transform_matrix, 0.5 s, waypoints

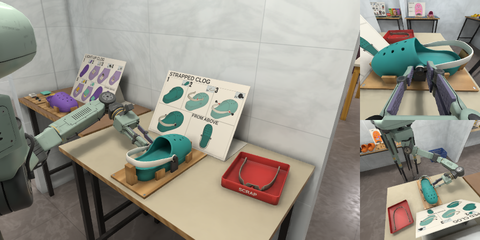R 743 -53 74, -34 -84 -42, -93 38 0, 31. Base. Camera -21 -414 527, 88 26 -40, 29 -96 1
matrix: -0.159 -0.925 -0.345 0.743 -0.392 0.380 -0.838 -0.053 0.906 0.002 -0.423 0.074; gripper: 0.031
base: 0.000 0.000 0.000

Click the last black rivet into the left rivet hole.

matrix: -0.188 -0.925 -0.330 0.754 -0.457 0.380 -0.804 -0.019 0.869 0.000 -0.494 0.105; gripper: 0.060
